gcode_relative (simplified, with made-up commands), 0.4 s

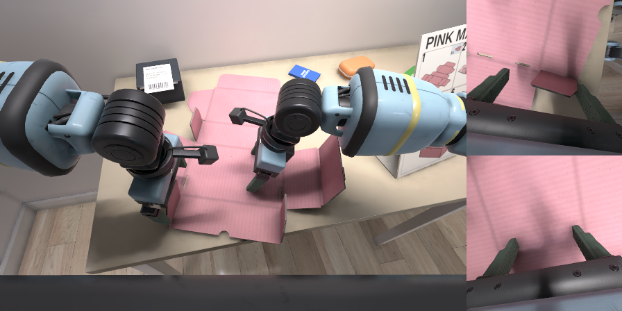R 465 -50 817, 4 26 -96, 99 -15 0, 89. L 390 120 860, 9 -1 -100, -98 15 -9, 110. Base. Head 0 56. Camera 190 0 1275, 56 0 -83, 0 -100 0

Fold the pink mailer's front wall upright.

T1 G91 G1 X0.0 Y0.0 Z0.0 A0.0 B0.0 C0.0 S89.5
T2 G91 G1 X17.5 Y-2.8 Z22.4 A-0.8 B-3.1 C0.2 S110.0
